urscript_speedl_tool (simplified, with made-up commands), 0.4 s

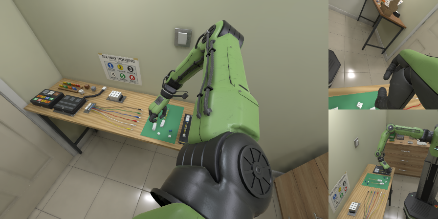R -33 579 446, -6 100 -5, -77 -8 -63, 10, tips 17 29 107, 17 65 108, 6 43 74, -10 40 66. Head -55 48. Camera 1526, 0 74 67, 100 0 0

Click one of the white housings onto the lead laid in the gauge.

speedl(in_tool([-0.002, -0.008, 0.105, 0.00, 0.00, 0.00]), a=5)
rq_move(229)
set_thumb([0.000, 0.000, 0.000])
set_index([0.000, 0.000, 0.000])
set_middle([0.000, 0.000, 0.000])
set_ring([0.000, 0.000, 0.000])
set_head([0.00, 0.00])
